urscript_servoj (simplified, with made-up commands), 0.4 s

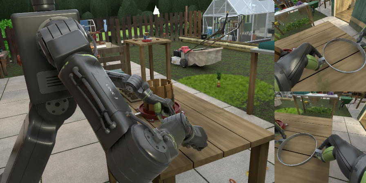R joints 17 56 -53 111 -158 31 -99, 422 -162 806, 5 56 -82, 100 -9 0, 2, tips 16 34 124, 16 57 126, 7 45 63, -10 43 56, -22 42 51. L joints 33 34 -68 107 18 -53 75, 435 24 807, -4 -41 -91, -100 9 0, 1, tips 17 -36 124, 16 -59 125, 6 -44 63, -10 -41 56, -22 -42 51. Torso joints 466. Base. Camera -17 -812 1286, 35 88 -32, 92 -39 -8
right: servoj([0.2893, 0.9725, -0.9328, 1.9396, -2.7558, 0.5361, -1.7346])
right: rq_move(250)
right: set_thumb([0.016, 0.034, 0.124])
right: set_index([0.016, 0.057, 0.126])
right: set_middle([0.007, 0.045, 0.063])
right: set_ring([-0.010, 0.043, 0.056])
right: set_little([-0.022, 0.042, 0.051])
left: servoj([0.5779, 0.5982, -1.1803, 1.8649, 0.3105, -0.9176, 1.3150])
left: rq_move(252)
left: set_thumb([0.017, -0.036, 0.124])
left: set_index([0.016, -0.059, 0.125])
left: set_middle([0.006, -0.044, 0.063])
left: set_ring([-0.010, -0.041, 0.056])
left: set_little([-0.022, -0.042, 0.051])
set_torso([0.466])
set_base([0.000, 0.000, 0.0000])

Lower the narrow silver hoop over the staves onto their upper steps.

right: servoj([0.4476, 0.9257, -0.9209, 2.1005, -2.6553, 0.8301, -1.7623])
right: rq_move(255)
right: set_thumb([0.017, 0.050, 0.119])
right: set_index([0.019, 0.042, 0.119])
left: servoj([0.6733, 0.7373, -1.1028, 2.0343, 0.4995, -1.0230, 1.2748])
left: rq_move(255)
left: set_thumb([0.017, -0.053, 0.118])
left: set_index([0.018, -0.044, 0.119])
left: set_middle([0.006, -0.045, 0.063])
left: set_ring([-0.010, -0.043, 0.056])
left: set_little([-0.021, -0.042, 0.051])
set_base([0.000, 0.000, -0.0003])
